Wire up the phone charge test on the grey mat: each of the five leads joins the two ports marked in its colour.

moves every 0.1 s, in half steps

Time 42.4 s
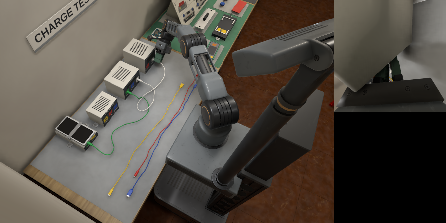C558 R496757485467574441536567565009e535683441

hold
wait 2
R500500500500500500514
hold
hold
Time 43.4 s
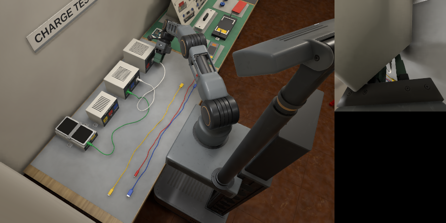C558 R497757485467574441536567565023e535683441

R523482504
R540468509500500500517
R555458503500502500500
R557456493503508497500
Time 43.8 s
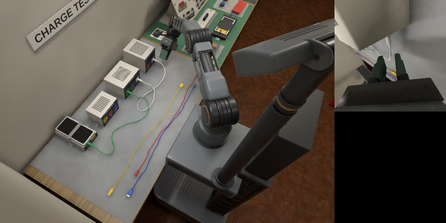C558 R506750485467575442537567565027e540676441

R547466482510526492500
R534478470515542488500
R525486463518548485500
R521492460517548483500
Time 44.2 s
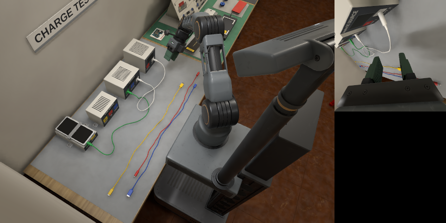C558 R513745478460584463562555556040e546654433

R521496458515550482500
R520498456512550481500
R522500456509548479500
R522500456509548478500
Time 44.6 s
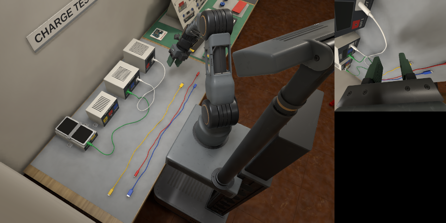C558 R517745470462591484584541535040e548638420

R522502457507550478500
R522506457504550477500
R522514457502548476500
R521520458500548477500
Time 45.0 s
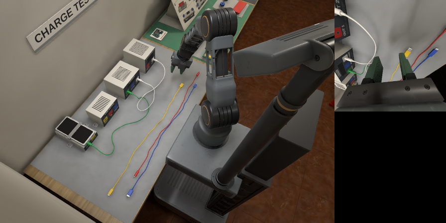C558 R523747459479598501598521497040e547631410

R521528460498550477500
R520534463495550476500
R519538465493550477500
R517538470493542481500
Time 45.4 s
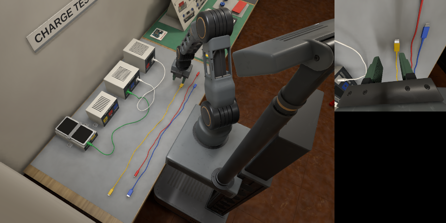C558 R527755451496600502592504461040e544631409

R512532476494526489500
R507524485498512494500
R504512492499504498500
hold
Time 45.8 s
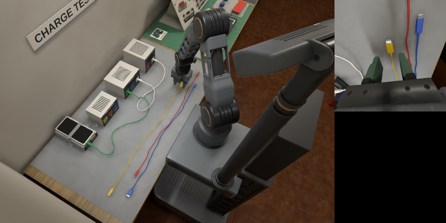C558 R528759448500600500589500453040e542633412

hold
R500520500500502500486
R502540499500504500500
R502540499
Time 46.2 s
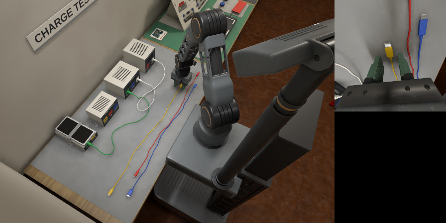C558 R528763448500600500588500452035e541636415

R502530499
R501518497
R500506500
hold
R500502500500500500474
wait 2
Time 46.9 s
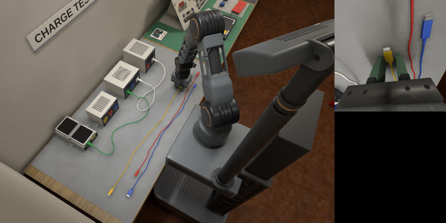C558 R529767448500600500588500452026e540638418

hold
hold
hold
hold
hold
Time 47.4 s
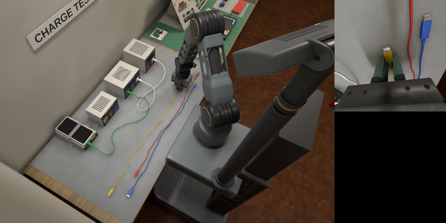C558 R529767447500600500588500452015e540638418

R489484489
R478464476500498500500
R466448455500486500500
R453444437500472500500
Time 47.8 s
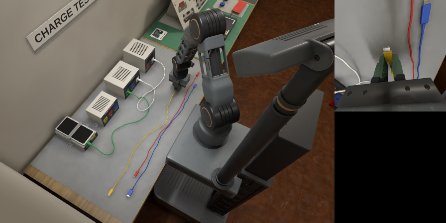C558 R524760442500600500590500456015e539633411

R442452426500462500500
R438464419498454501500
R435476413498452501500
R433484412498452501500
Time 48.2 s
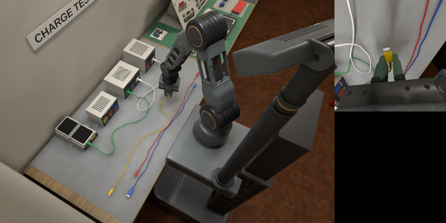C558 R513752427500600500598500482015e535626396

R433490412498452501500
R433496412498452501500
R432498410498452501500
R430500411498452501500
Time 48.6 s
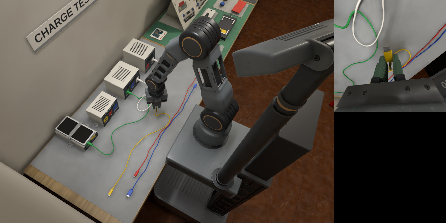C558 R496750406500600500597500523015e529625385

R431500413498452501500
R430500415498452501500
R426500417498452501500
R422502423500454500500
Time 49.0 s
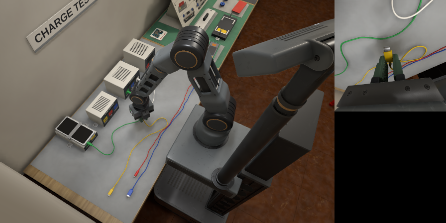C558 R480750387501600500582500557015e521627377

R419502437501456502500
R417504454499458503500
R418506486498460501500
R422510514498464501500
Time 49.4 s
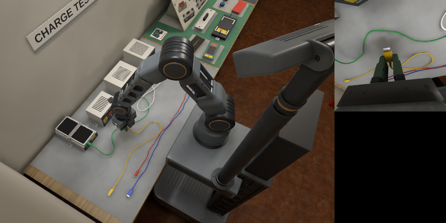C558 R464751378500600500563500577015e511632373

R431518528500472500500
R441524531500482500500
R457524522501492502500
R473520514
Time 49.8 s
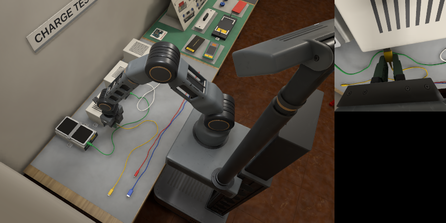C558 R450755384500600499548500588015e503640376

R489510506
R497502503500500500500
hold
hold
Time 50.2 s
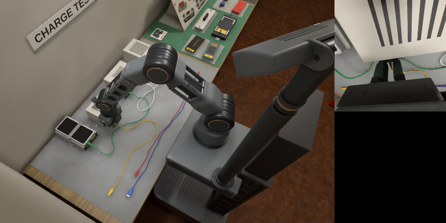C558 R448757385500600500547500588015e501642376

hold
R500500500
R496500501500498500500
R493500503
R493500505
R493500505
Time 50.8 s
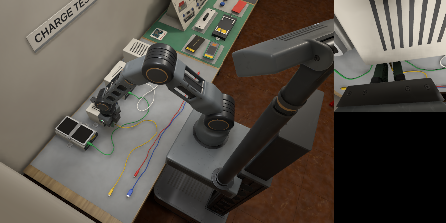C558 R447757385500600500547500588015e501642377

R491500505
R489500506
R486500507
R484500508
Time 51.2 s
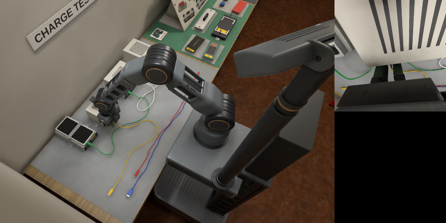C558 R446757386501600500546500589015e500643377

R480500510
R478500510
R476500511
hold
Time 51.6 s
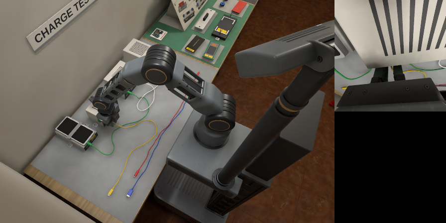C558 R446757386502600499546500589015e500644377

hold
R484500508
R491500504
R494500502
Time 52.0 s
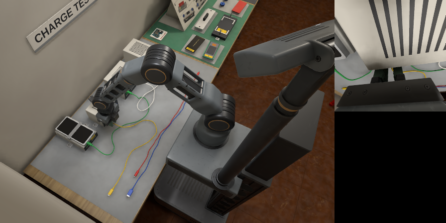C558 R445757386501600499547500589015e500644377

R500500500
hold
hold
R501500502500500500513
hold
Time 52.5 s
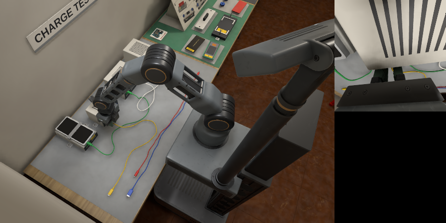C558 R445757386500600500546500589015e500643377

hold
hold
hold
hold
R501498497
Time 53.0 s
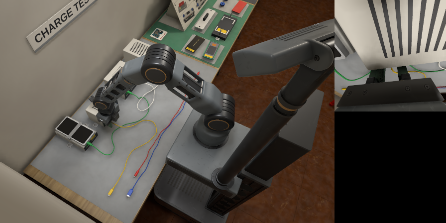C558 R445757386500600500547500589028e500643377

R511484494
R520464486500500500512
R532444471
R541432457
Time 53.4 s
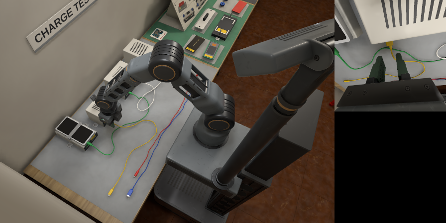C558 R450748382500600500547500589030e506637375

R540438440500488500500
R530454427500472500500
R517476421500458500500
R508492418499450498500
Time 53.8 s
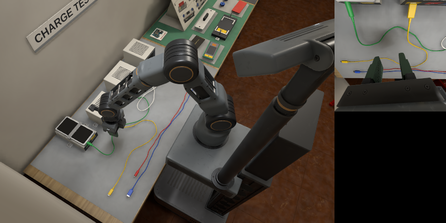C558 R456739365499600500524500597040e516629367

R503500416499446498500
R500504415500446500500
R500504415500446500500
R500502415500446500500
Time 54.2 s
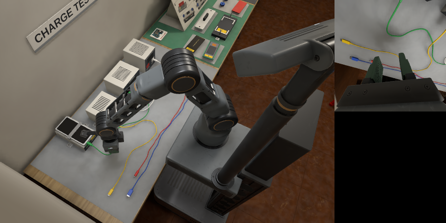C558 R456740346500600501482499598040e515630359

R500502415498446501500
R501502416498446501500
R501512418500446500500
R498524422500446500500
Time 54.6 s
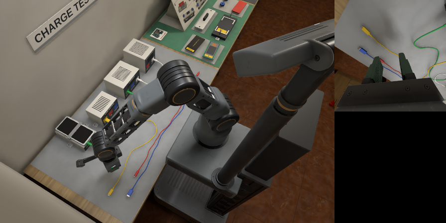C558 R456741330500600500448500585040e513633351

R499540428500446500500
R500552438500448500500
R500556449498454501500
R500554460498462501500
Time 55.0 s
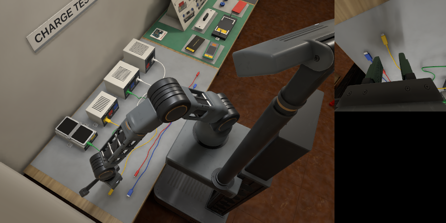C558 R455752316500600500419500559040e508640342

R501544474500476500500
R501532485500490500500
R499516492
hold
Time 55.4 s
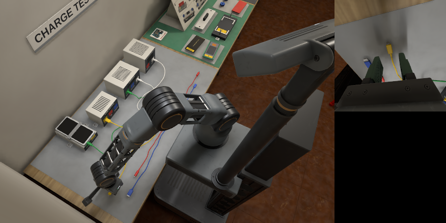C558 R455759312500600500413500549040e505645338

hold
hold
hold
R501520502500498500483
R501538504
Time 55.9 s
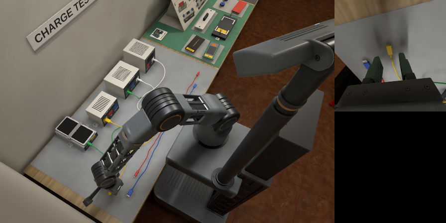C558 R455761312500600500413500549040e504646338

R500540504
R500530504
R501516502
R500506500
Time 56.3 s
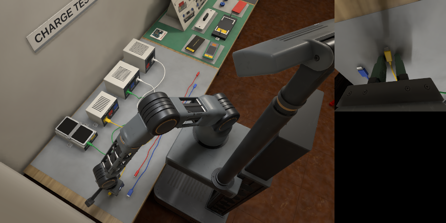C558 R455767313500600500412500548023e501650337

hold
R500502500500500500477
hold
hold
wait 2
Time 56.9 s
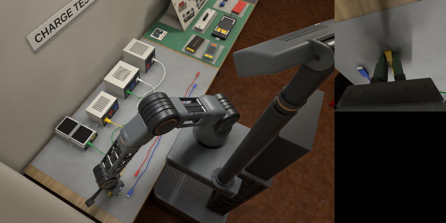C558 R455767312500600500412500548016e501650337

hold
hold
hold
hold
hold
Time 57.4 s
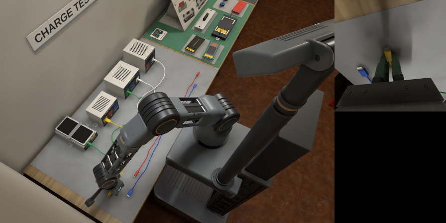C558 R455767312500600500412500548011e501650337

R501480515
R500458530500506500500
R504446544500526500500
R503444552500546500500
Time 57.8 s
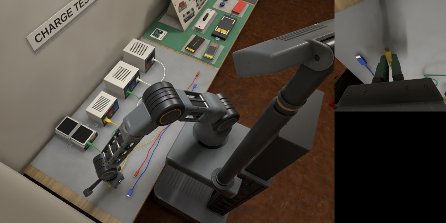C558 R456760318500600500417500556011e504644342

R503450559500556500500
R506460566499558498500
R505474571499560498500
R502486574500560500500
